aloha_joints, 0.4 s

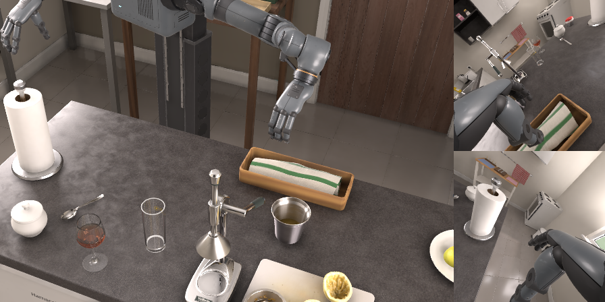R joints 81 50 -48 102 -119 99 -114, 547 -35 255, 0 0 -100, 99 -11 0, 96, tips 17 -13 122, 29 106 123, 6 107 125, -18 107 121. L joints -28 72 56 80 87 -82 -27, 330 747 183, 0 0 -100, -100 -8 0, 63, tips 17 -7 123, 27 -87 124, 6 -87 124, -16 -87 121. Torso joints 681. Camera 1460 1380 1149, -63 -45 -63, -61 79 3
[-0.484, 1.264, 0.981, 1.390, 1.518, -1.433, -0.474, 0.66, 0.017, -0.007, 0.123, 0.027, -0.087, 0.124, 0.006, -0.087, 0.124, -0.016, -0.087, 0.121, 1.413, 0.871, -0.833, 1.777, -2.085, 1.734, -1.995, 1.00, 0.017, -0.013, 0.122, 0.029, 0.106, 0.123, 0.006, 0.107, 0.125, -0.018, 0.107, 0.121, 0.681]

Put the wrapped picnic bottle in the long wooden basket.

done
